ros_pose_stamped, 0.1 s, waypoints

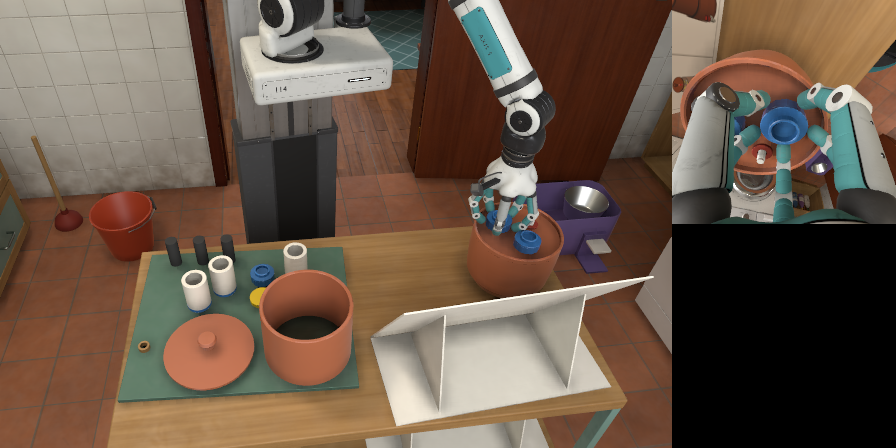R 531 333 159, 0 0 -100, -81 58 0, 57, tips 0 -37 147, 34 -11 147, 22 30 147, -22 29 147, -34 -11 147. Base. Camera 1265 -246 922, -71 21 -67, 28 96 1
pose: {position: {x: 0.5308, y: 0.3329, z: 0.1587}, orientation: {x: 0.457, y: -0.889, z: 0.000, w: 0.001}}
gripper: {position: 0.0573}
thumb: {thumb_x: 0.0000, thumb_y: -0.0370, thumb_z: 0.1470}
index: {index_x: 0.0343, index_y: -0.0111, index_z: 0.1467}
middle: {middle_x: 0.0218, middle_y: 0.0295, middle_z: 0.1468}
ring: {ring_x: -0.0218, ring_y: 0.0291, ring_z: 0.1470}
little: {little_x: -0.0344, little_y: -0.0113, little_z: 0.1469}
base: {forward: 0.0000, left: 0.0000, turn_left: 0.000}

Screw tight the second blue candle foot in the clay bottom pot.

pose: {position: {x: 0.5304, y: 0.3327, z: 0.1591}, orientation: {x: 0.477, y: -0.879, z: 0.000, w: 0.002}}
gripper: {position: 0.0347}
thumb: {thumb_x: 0.0000, thumb_y: -0.0298, thumb_z: 0.1470}
index: {index_x: 0.0292, index_y: -0.0096, index_z: 0.1468}
middle: {middle_x: 0.0188, middle_y: 0.0255, middle_z: 0.1469}
ring: {ring_x: -0.0177, ring_y: 0.0246, ring_z: 0.1470}
little: {little_x: -0.0280, little_y: -0.0089, little_z: 0.1469}
base: {forward: 0.0004, left: -0.0006, turn_left: 0.000}
